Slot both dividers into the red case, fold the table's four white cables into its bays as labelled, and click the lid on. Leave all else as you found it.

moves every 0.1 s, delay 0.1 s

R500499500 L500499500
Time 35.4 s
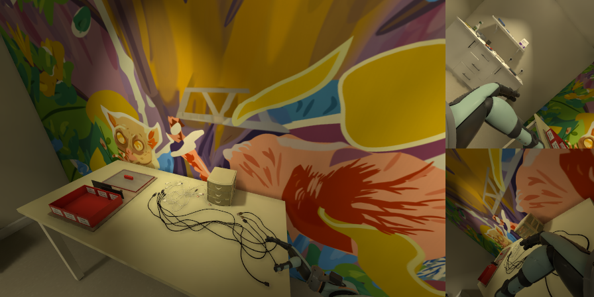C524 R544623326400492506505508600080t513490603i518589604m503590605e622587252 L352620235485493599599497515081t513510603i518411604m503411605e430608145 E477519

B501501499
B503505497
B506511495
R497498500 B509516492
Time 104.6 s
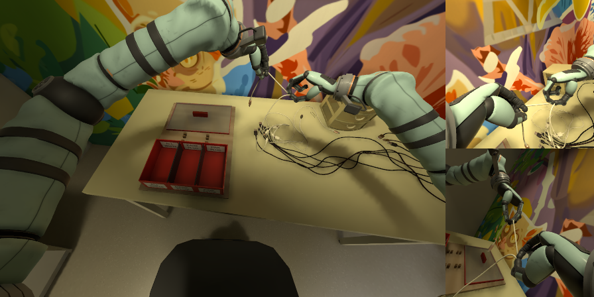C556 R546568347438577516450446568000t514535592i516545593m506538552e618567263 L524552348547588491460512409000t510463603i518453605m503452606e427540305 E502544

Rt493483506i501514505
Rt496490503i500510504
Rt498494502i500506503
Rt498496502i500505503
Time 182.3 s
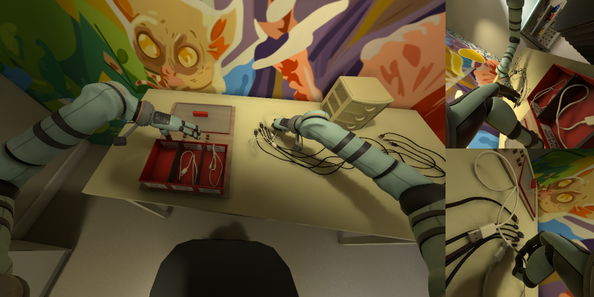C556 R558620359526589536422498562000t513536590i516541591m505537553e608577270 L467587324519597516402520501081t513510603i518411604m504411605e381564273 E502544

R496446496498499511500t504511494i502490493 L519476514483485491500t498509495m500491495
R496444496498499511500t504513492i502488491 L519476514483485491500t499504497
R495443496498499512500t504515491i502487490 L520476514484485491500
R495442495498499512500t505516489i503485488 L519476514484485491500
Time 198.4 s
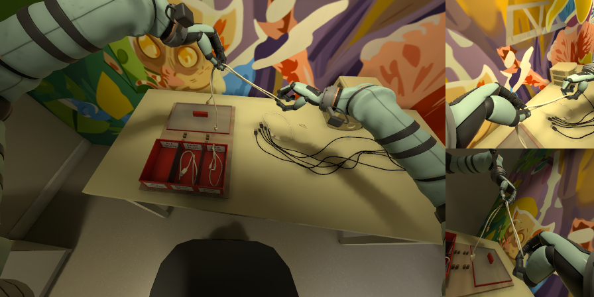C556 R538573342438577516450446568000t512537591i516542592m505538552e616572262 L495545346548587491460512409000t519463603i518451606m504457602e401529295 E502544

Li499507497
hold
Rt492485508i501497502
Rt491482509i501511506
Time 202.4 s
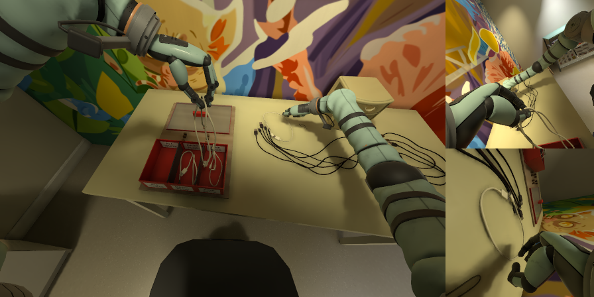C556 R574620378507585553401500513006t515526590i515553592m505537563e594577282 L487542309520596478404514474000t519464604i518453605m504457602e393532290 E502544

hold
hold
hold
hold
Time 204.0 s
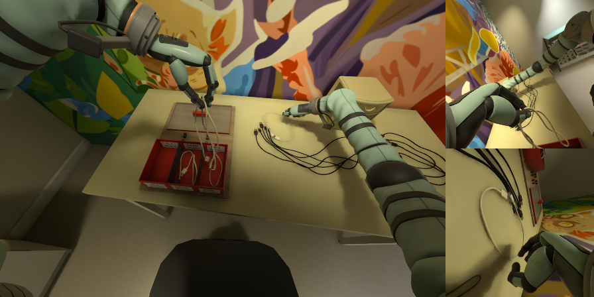C556 R574620378507585553401500513006t515526590i515553592m505537563e594577282 L487542309520596478404514474000t519464604i518453605m504457602e393532290 E502544

hold
L502509508
L504520518
L505527522
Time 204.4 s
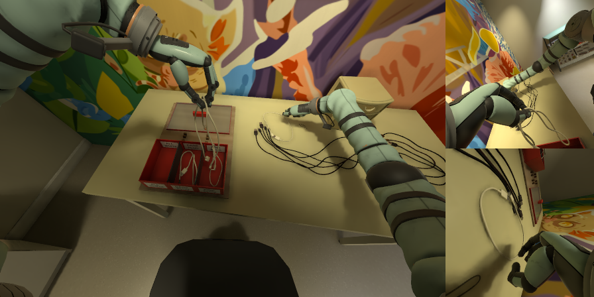C556 R574620379507585553401500513006t515526590i515553592m505537563e594577282 L488544311519596478404514475000t519464604i518453605m504457602e394533291 E502544

L504532519
L502532504501500500500
L499530488502500501500
L497529475505500502500
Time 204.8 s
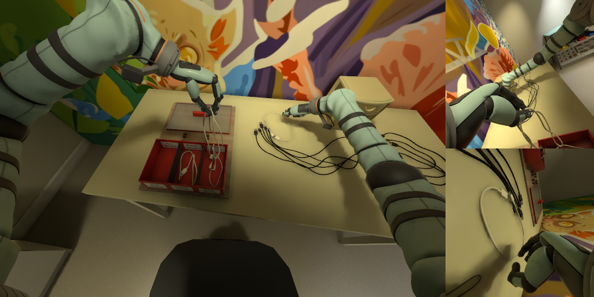C557 R574620378507585553401500513006t515526590i515553592m505537563e594577282 L489558317519596478404514475000t519464604i518453605m504457602e396542292 E502544

L497529469507500503500
L497530470509500504500
L498533475511500506500
L499535484512500507500
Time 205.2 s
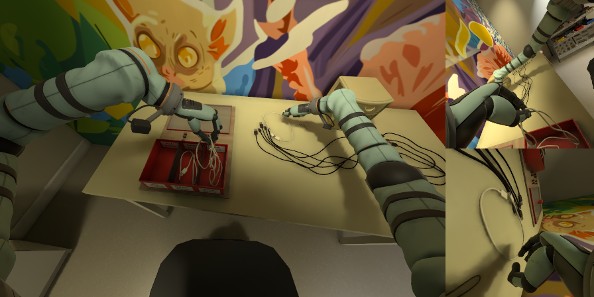C556 R574620378507585553401500513006t515526590i515553592m505537563e594577282 L488572307515598488404512476000t519464604i518453605m504457602e391547288 E502544

L500536495512500506500
L501533509512500506500
L502528522511500505500
L502525529509500504500
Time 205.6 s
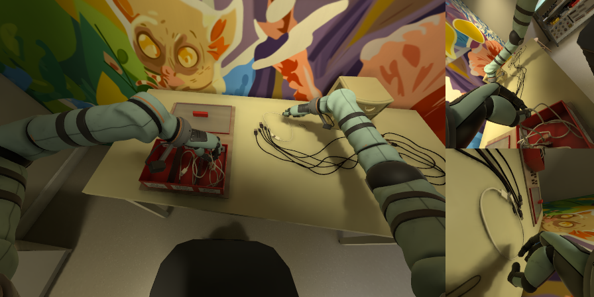C556 R574620378507585553401500513006t515526590i515553592m505537563e594577282 L488590307504600508403506478000t519464604i518453605m504457602e392556288 E502544

L501524532509500504500
L501528528511500505500
L501532520512500506500
L499534510510499505500
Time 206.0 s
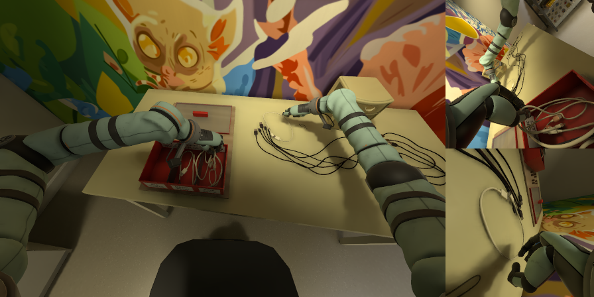C556 R574620378507585553401500513006t515526590i515553592m505537563e594577282 L489602320498598522402502479000t518464604i518453605m504457602e397564288 E502544

L498534502507499503500
L497529498
L496521496502500500500
L495504495502501496500
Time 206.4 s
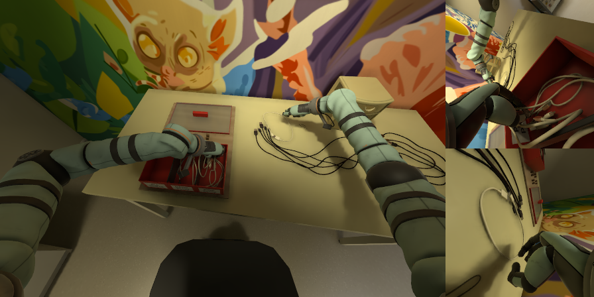C556 R574620378507585553401500513006t515526590i515553592m505537563e594577282 L488615322494595530402500478000t518464604i518453605m504457602e397572285 E502544

L495488494502503493500
L495481493502503492500
L496481494501502492500
L497488496501502495500
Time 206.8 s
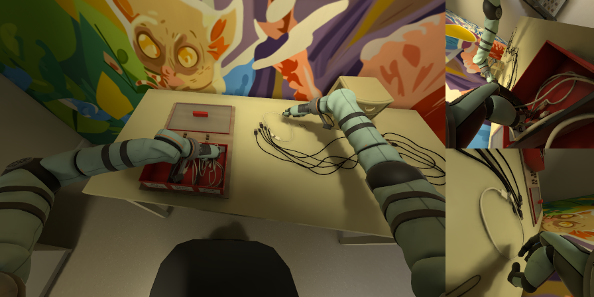C556 R574620378507585553401500513006t515526590i515553592m505537563e594577282 L486613320503595533402509481000t518464604i518453605m504457602e392572281 E502544

hold
L500498499500500500500
hold
hold
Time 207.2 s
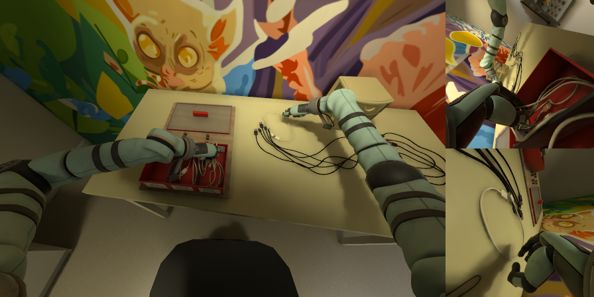C556 R574620378507585553401500513006t515526590i515553592m505537563e594577282 L486610319507594533402514483000t518464604i518453605m504457602e390571280 E502544

hold
hold
Lt499512501i500493500m499489503
Lt499515501i499493500m500490502
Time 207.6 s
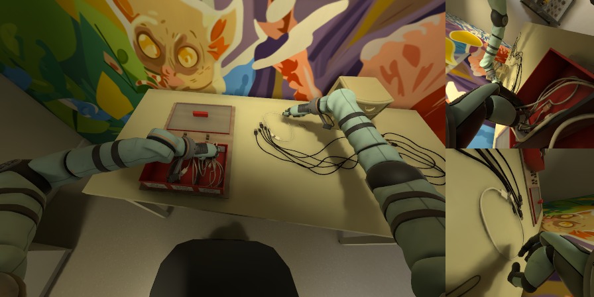C556 R574620378507585553401500513006t515526590i515553592m505537563e594577282 L486610319507594533402514483000t518465604i518453605m504457602e390571280 E502544

Li499491501m500488503
Li500488501m500485504
Li500488501m500485503
Li500489500m500486502
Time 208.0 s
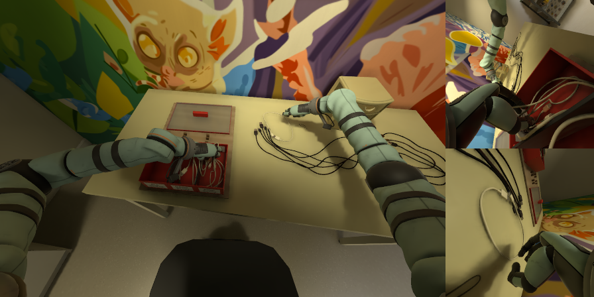C556 R574620378507585553401500513006t515526590i515553592m505537563e594577282 L486610319507594533402513483025t517479605i517441606m504440607e390571280 E502544

Li500488499m500487500
Lm500488499
Lm500488498
Lm500488498
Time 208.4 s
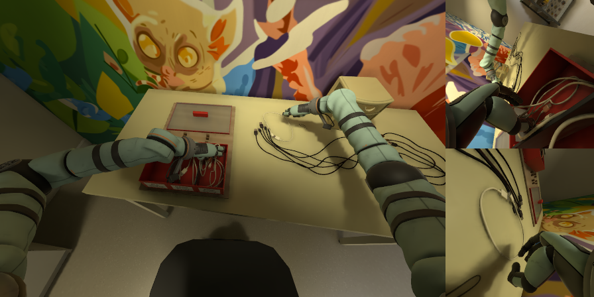C556 R574620378507585553401500513006t515526590i515553592m505537563e594577282 L486610319507594533402513483039t517479605i517429605m504426608e390571280 E502544

hold
Lm500495499
L500498499
L500491499
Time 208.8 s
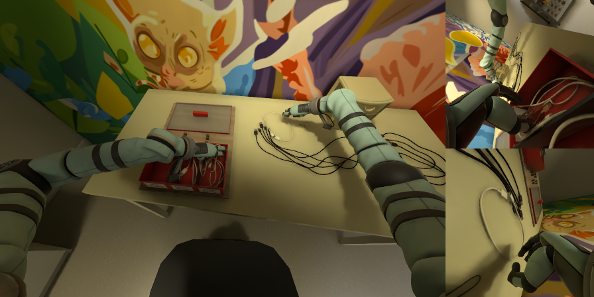C556 R574620378507585553401500513006t515526590i515553592m505537563e594577282 L486610319507594533402513483046t517479605i517427605m504414606e390571280 E502544

L499482499
L499475499
L500471499
L500474499
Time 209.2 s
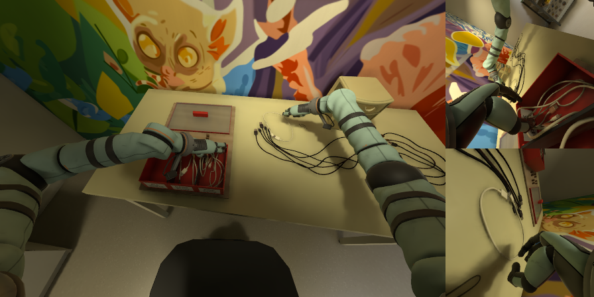C556 R574620378507585553401500513006t515526590i515553592m505537563e594577282 L486604319507594533402513483047t517479605i517427605m504414605e390567281 E502544

L500480499
L500488499
hold
L500498499
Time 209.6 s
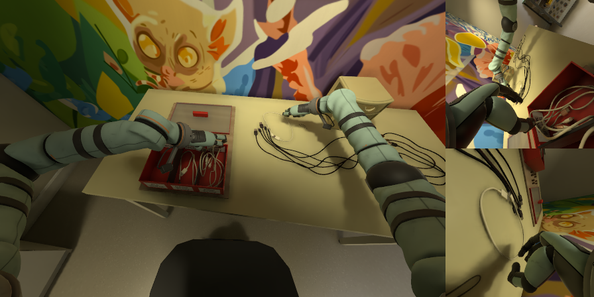C556 R574620378507585553401500513006t515526590i515553592m505537563e594577282 L486595319507594533402513483047t517479605i517427605m504414605e389561284 E502544

hold
hold
R499505498
R497512497
R497513497
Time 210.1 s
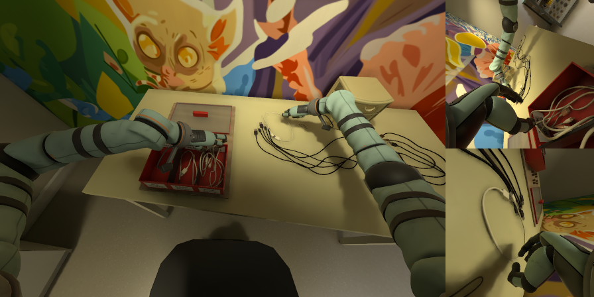C556 R574622378507585553401500513006t515526590i515553592m505537563e593577282 L486595319507594533402513483047t517479605i517427605m504414605e389561284 E502544

R499511498
R499508498
R499505498
R500502499
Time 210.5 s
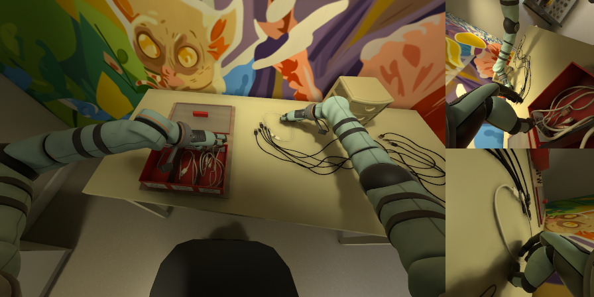C556 R573627378507585553401500513006t515526590i515553591m505537563e591579282 L486595319507594533402513483047t517479605i517427605m504414605e389561284 E502544

hold
hold
R500502499t500503501i500498501
R500503499t500505501i500496501
R501503499499500500500
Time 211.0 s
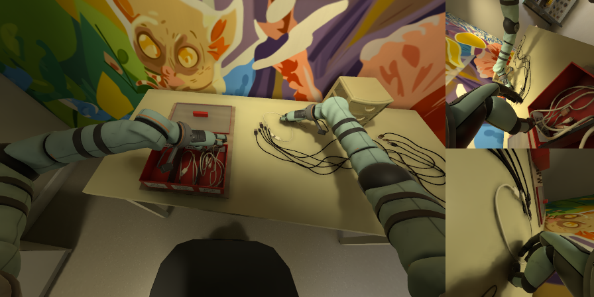C556 R573627378507585553401500513006t514526590i515553591m505537563e591579283 L486595319507594533402514483047t517479605i517427605m504414605e389561284 E502544

Rt501503500i501496501
Rt501502500i501496501
Rt501502500i501496501
Rt501502500i500496501
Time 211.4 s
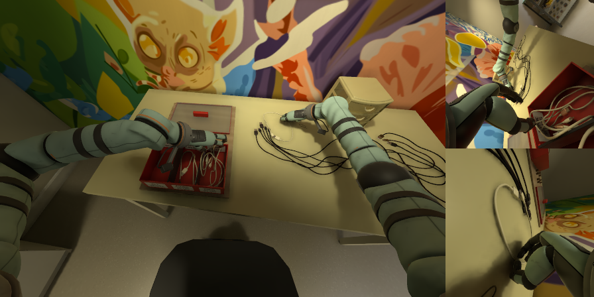C556 R573627379507585552401500513000t514531590i516549591m505537563e591579284 L486595319507594533402514483047t517479605i517427605m504414605e390561284 E502544

Rt501503500i500496501
Rt500503500i500496501
Rt500503500i500496500
Rt500504500
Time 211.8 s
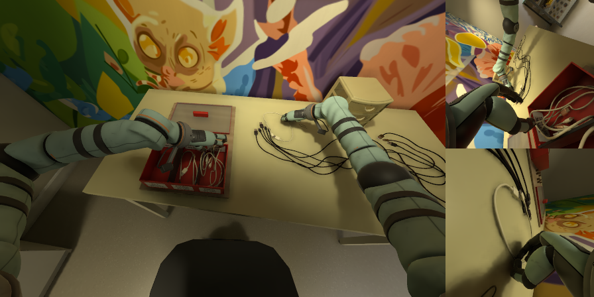C556 R573627379507585552401500513000t514533590i516544591m506537563e591579284 L486595319507594533402514483047t517479605i517427605m504414605e390561284 E502544

Ri500496500
Rt501500499i500500501
Rt501507496i501493497m500500498
Rt503513491i503487491m500500497
Rt504518488i504484488
Ri504484489m500500497
Rt503517488 L501497500t495515500m500513500
